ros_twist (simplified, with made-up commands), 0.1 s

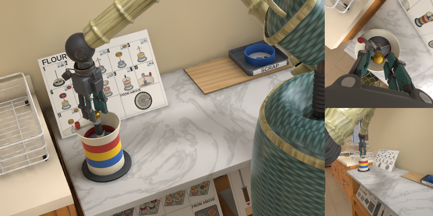R 780 -28 231, 1 -1 -100, -8 -100 1, 40. Camera -258 927 1208, 51 -63 -58, -82 -56 -11

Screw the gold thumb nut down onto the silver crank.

twist: {linear: {x: -0.007, y: 0.007, z: 0.002}, angular: {x: -0.01, y: -0.04, z: 1.97}}
gripper: {position: 0.040}
